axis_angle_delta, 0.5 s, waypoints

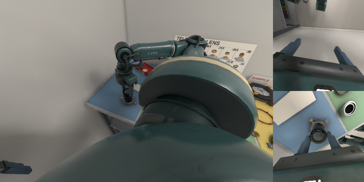R 294 -327 944, 0 0 -100, -96 28 0, 54. L 347 152 958, 1 1 -100, 0 100 1, 110. Base. Head -58 47. Camera 72 -67 1304, 36 -58 -73, -85 -53 0

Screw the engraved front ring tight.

right position: 0.0 -0.1 0.0; rotation: 0.00 0.02 -1.00 5.6; gripper: 6.3
left position: 0.0 0.0 0.0
base: 0.0 0.0 0.0
